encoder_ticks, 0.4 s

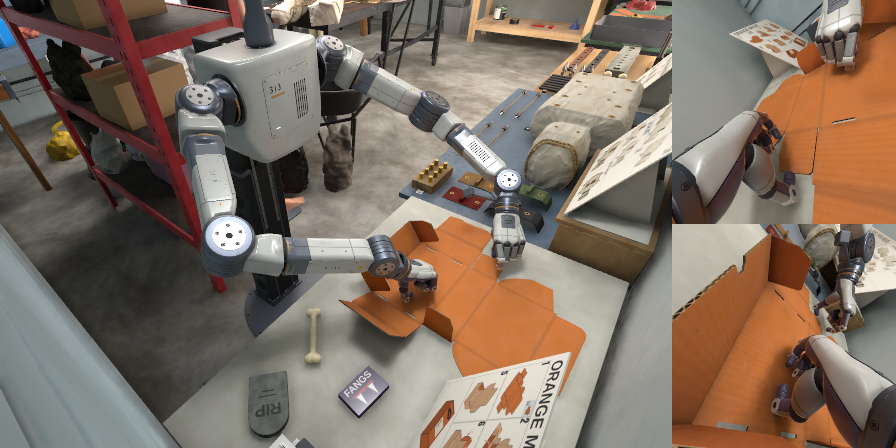R joints 61 32 -89 83 76 -34 -33, 572 -54 776, 22 -3 -98, 22 98 2, 15, tips 16 26 103, 18 68 104, 7 44 73, -9 41 65, -21 39 58. L joints 60 28 -77 44 131 -43 -82, 690 153 790, 14 -27 -95, -44 85 -30, 35, tips 14 -12 110, 15 -80 110, 6 -44 74, -10 -40 66, -21 -39 59. Torso joints 707. Base. Camera 838 -640 1555, -51 56 -65, 77 64 -5
2747,2417,1032,2997,2909,1664,1678,15,16,26,103,18,68,104,7,44,73,-9,41,65,-21,39,58,2730,2361,1174,2546,3542,1555,1120,35,14,-12,110,15,-80,110,6,-44,74,-10,-40,66,-21,-39,59,707,0,0,2048

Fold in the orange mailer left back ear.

2733,2409,1025,2973,2922,1671,1654,19,17,24,106,17,70,107,7,44,72,-10,41,65,-21,39,58,2740,2360,1169,2557,3535,1557,1141,33,15,-14,109,15,-80,111,6,-44,74,-10,-40,65,-22,-40,59,706,0,0,2048
